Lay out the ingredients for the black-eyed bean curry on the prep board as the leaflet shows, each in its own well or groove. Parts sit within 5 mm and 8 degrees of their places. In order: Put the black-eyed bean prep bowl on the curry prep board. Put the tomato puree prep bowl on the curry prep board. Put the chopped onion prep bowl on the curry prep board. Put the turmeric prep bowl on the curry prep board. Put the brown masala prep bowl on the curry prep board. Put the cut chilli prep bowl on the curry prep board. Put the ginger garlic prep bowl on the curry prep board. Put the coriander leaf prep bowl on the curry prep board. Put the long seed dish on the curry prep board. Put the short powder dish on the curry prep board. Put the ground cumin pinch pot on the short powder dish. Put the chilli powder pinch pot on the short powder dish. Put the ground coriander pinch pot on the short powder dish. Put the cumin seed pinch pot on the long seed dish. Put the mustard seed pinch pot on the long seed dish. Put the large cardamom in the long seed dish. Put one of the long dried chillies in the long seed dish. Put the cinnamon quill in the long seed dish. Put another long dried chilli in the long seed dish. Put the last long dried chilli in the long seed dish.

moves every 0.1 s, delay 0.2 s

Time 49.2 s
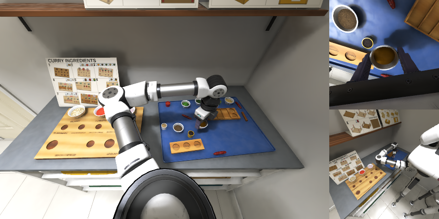C548 R544620336501600501574499567056e456573328 E500548

R443500502500492500500
R443500502500492501500e459506459
R443500503500492501500e463504457
R444500503500493501500e466490454
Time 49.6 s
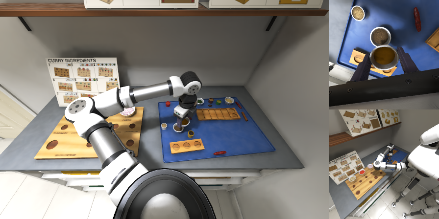C548 R521619337501600501567499574056e437573313 E500548

R444500503500493500500e469485451
R443499502500493500500e474493452
R443500502500492500500e478503454
R443500502500492501500e482504457
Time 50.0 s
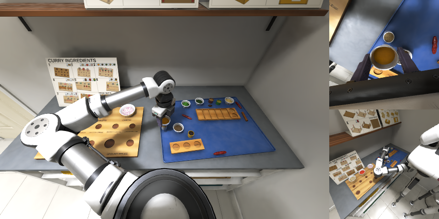C548 R498619339501600501559499581056e422571294 E500548

R444500502500492501500e485504459
R444500502500493500500
R444500502499493500500
R443500502499493501500
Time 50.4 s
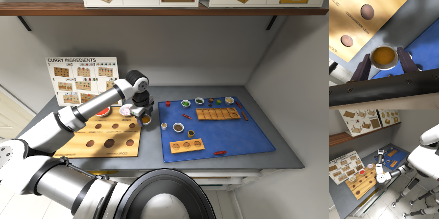C548 R475618340501600501549499587056e414572275 E500548

R444501502500492501500
R444501502500492500500
R444501502500493500500
R444500502500493501500
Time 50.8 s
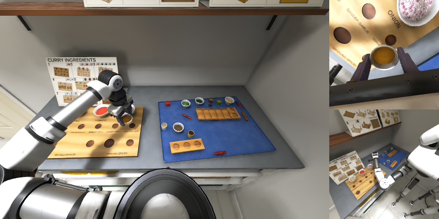C548 R451618341501600500540499592056e411573262 E500548

R444501502500492501500
R444501502500492501500
R444502502500493500500
R444502502500493500500
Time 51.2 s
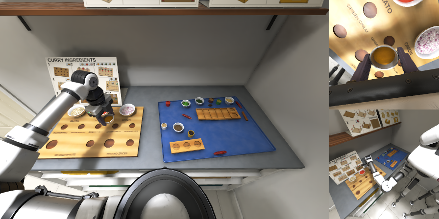C548 R428619342501600500530500596056e410573255 E500548

R444502502500492501500
R445502502501492501500e500501503
R445503503501493501500e500504509
R445503503500493501500
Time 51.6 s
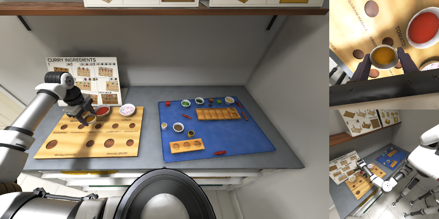C548 R404619343501600500519500598056e410573253 E500548

R445504503500493501500
R446504502500492501500
R448503503500493501500
R452503503500494501500
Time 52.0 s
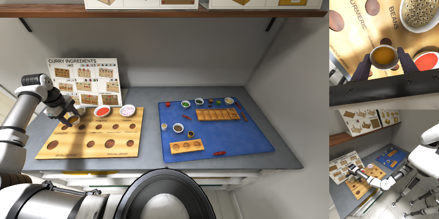C548 R381622344501600501509499600056e410575258 E500548

R463503502500495501500
R475502502500496501500
R488500502
R496499501
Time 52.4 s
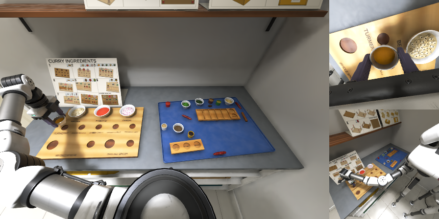C548 R363623345500600500500500600056e412574269 E500548

hold
hold
R499509500
R498518500500500499500
R498525500
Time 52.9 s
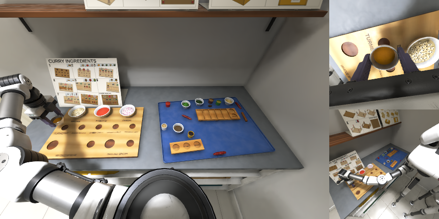C548 R361623346500600501499499600056e413573271 E500548

R499524500
R500520500
R500513500
R500506500
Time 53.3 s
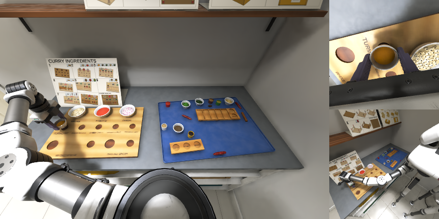C548 R360632346501600501499499600056e413577272 E500548

hold
hold
R500500500500500500513
hold
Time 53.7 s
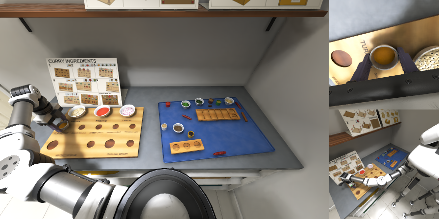C548 R360635346500600501499499600056e413579272 E500548

hold
hold
hold
hold
R501489500
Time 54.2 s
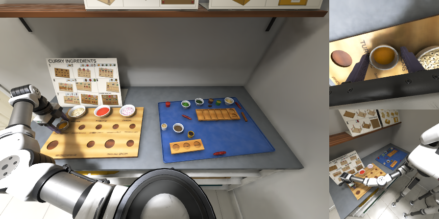C548 R360635346500600501499499600069e413579272 E500548

R505479500501501500505
R518472500501503500500
R534474499500506500500
R547482499500508500500
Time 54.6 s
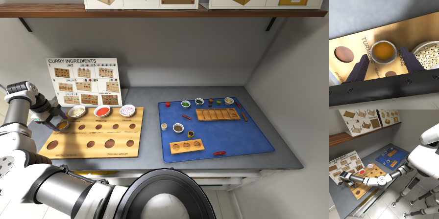C548 R362630346500600501500499600069e413577271 E500548

R555493499500509500500
R559499499500509499500e497507478
R559500499499509499500
R559501499499509499500
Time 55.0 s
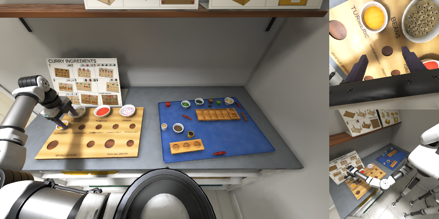C548 R382624345499600501511499599074e411575260 E500548

R560500500500510499500
R560501499500510499500
R560500499500509499500
R560500499500509499500
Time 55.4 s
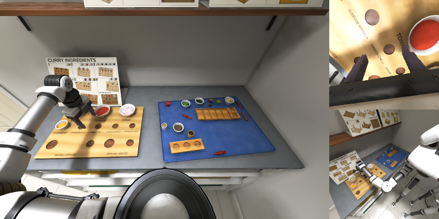C548 R406623344500600501525499597074e410575254 E500548

R560500499500510499500e500504508
R560500500500510500500e500503513
R559500500499509500500e501501516
R559500499499509499500e502500520
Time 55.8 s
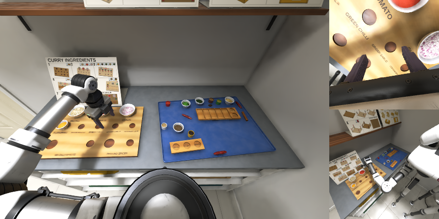C548 R431622343500600501538499593074e410575255 E500548

R559501499500509499500e503501522
R559501499500510499500e504500526
R559501499500510500500e505499531
R559502499500509500500e508500535
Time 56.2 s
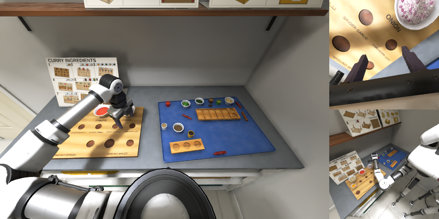C548 R455623342500600501549499587074e411577262 E500548

R559502500500509500500e510500539
R559502499500509499500
R559503499500509499500
R559504499500509500500
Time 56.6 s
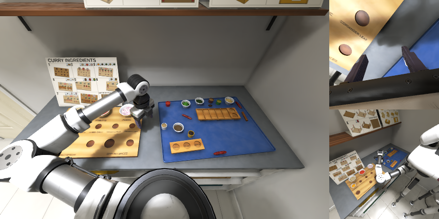C548 R480624342500600500561500579074e414576277 E500548

R559504499500510500500
R557504499500509500500
R552503499500508499500
R541503499500507499500
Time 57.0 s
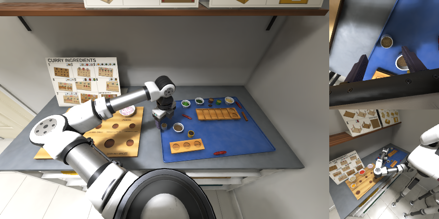C548 R504625341499600500571500570074e423574296 E500548

R528502499500505499500
R514501499
hold
R500500500500500500500
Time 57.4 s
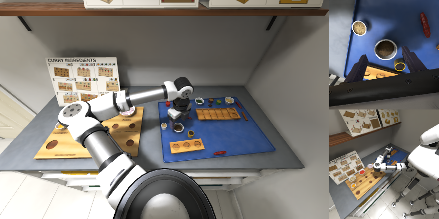C548 R519626340500600500577500564074e433574310 E500548

hold
R500501500
R500506500e500507501
R500512500
R501518500
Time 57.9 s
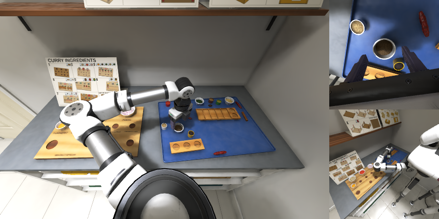C548 R520627340500600500577500564074e434574310 E500548

R500521500
R500519500
R500514500
R500508500
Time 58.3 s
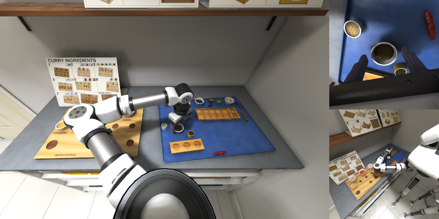C548 R520634340500600500577500564074e434578310 E500548

hold
hold
R500499500500500500478
hold
R500500500
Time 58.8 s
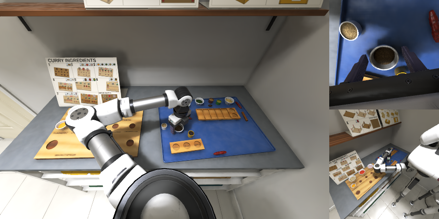C548 R520637340500600500577500564074e434580310 E500548

hold
hold
hold
hold
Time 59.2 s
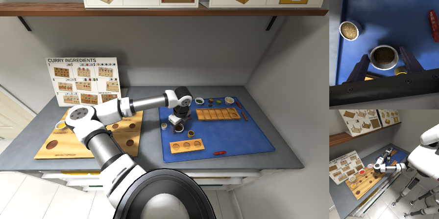C548 R520637340500600500577500564060e434580310 E500548

hold
R500490500500500500493
R500478500500500500504
R497464500
R490457500
